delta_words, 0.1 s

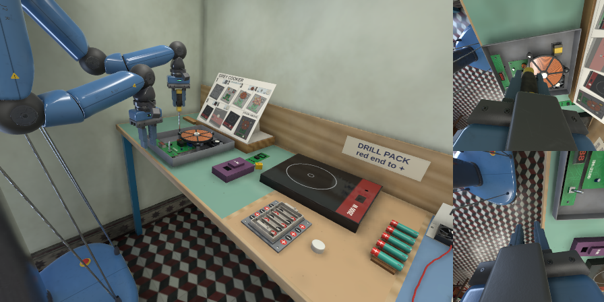R -253 324 708, 0 100 0, 66 0 76, 24. L -204 251 1011, 0 100 1, 93 0 36, 30. Base. Camera 1295, 3 43 90, 100 -7 0

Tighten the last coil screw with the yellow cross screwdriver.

R right 0 L right 1 away 1 ccw 28 close 30
